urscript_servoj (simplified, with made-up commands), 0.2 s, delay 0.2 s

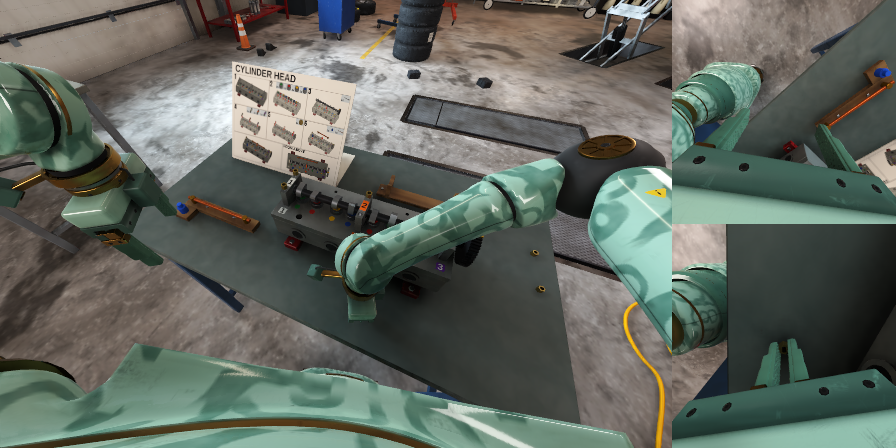R joints 94 7 -120 116 95 -77 36, 293 -11 15, 0 -1 -100, 99 16 0, 12. L joints 119 86 -103 140 137 -117 23, 301 338 216, 0 0 -100, 94 34 0, 92. Torso joints 353. Base. Camera 133 11 531, 59 9 -80, 15 -99 0
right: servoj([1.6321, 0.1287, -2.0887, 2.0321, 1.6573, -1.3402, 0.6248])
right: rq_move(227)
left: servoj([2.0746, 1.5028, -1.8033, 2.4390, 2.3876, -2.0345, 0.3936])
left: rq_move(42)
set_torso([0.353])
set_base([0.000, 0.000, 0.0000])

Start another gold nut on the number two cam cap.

right: servoj([1.7168, 0.1507, -2.0363, 2.0464, 1.7720, -1.3608, 0.5691])
right: rq_move(255)
set_base([0.000, 0.000, 0.0001])
